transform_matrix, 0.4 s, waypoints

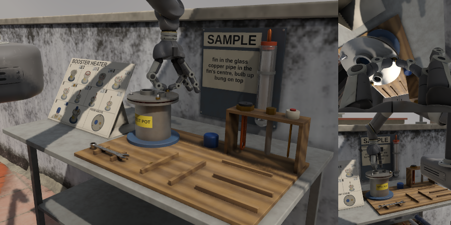R 723 232 181, -5 -3 -100, 93 -36 -3, 6, tips 0 -17 159, 30 104 173, 0 13 161, -30 105 171. Base. Camera -30 -565 385, 67 70 -26, 72 -69 0
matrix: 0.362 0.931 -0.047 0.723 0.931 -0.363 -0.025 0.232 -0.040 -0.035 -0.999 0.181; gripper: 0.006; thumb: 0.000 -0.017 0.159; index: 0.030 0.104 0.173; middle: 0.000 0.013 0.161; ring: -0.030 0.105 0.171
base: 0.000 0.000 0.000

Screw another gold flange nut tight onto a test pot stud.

matrix: 0.914 0.398 -0.079 0.722 0.393 -0.917 -0.073 0.231 -0.102 0.036 -0.994 0.180; gripper: 0.000; thumb: 0.000 0.007 0.142; index: 0.030 0.108 0.170; middle: 0.000 -0.021 0.134; ring: -0.030 0.096 0.176
